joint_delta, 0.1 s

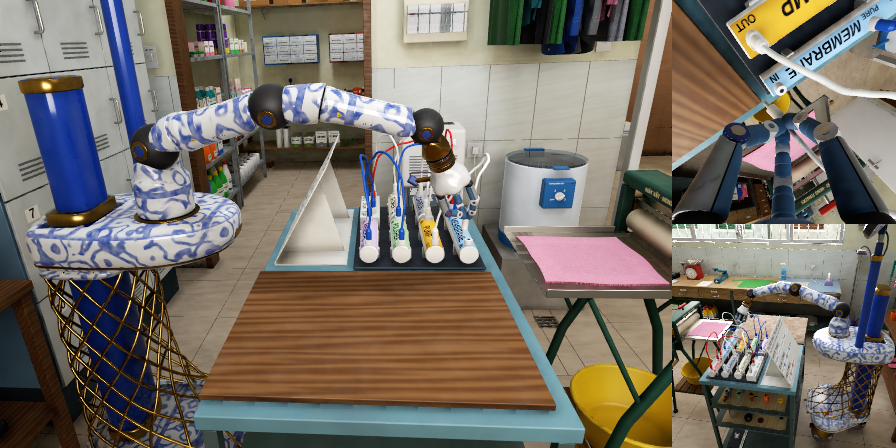R joints 18 68 30 41 -10 51 -39, 801 -25 955, 42 26 -87, 73 46 50, 0, tips 0 -5 143, 9 1 147, -6 1 148. Torso joints 564. Base. Camera 592 -1059 1345, -9 92 -37, 100 8 -4

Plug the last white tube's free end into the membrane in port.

R500500499506500493501532t500518488i467485472m533483470 B500500500
